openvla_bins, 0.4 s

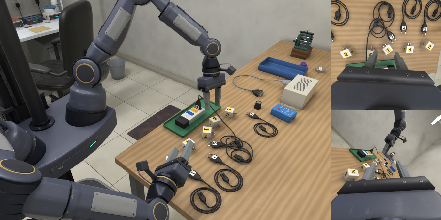R 52 119 748, 39 -60 70, 59 -42 -69, 60. L 188 -20 970, 10 94 33, -78 28 -56, 50. Camera 701, -1 -81 -58

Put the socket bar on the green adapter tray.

128 128 128 128 128 128 138 131 157 114 142 83 102 115
